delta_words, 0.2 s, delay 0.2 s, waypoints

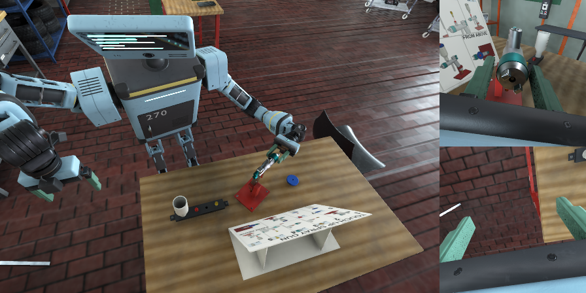R -383 539 263, -1 100 1, 96 0 29, 110. L 268 746 544, -69 -1 -73, -72 10 68, 48. Base. Camera 907, 3 78 62, 100 -3 0

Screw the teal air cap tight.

R right 0 tipaway 0 L left 1 down 1 tipaway 38 cw 1 tipleft 41 B500500500
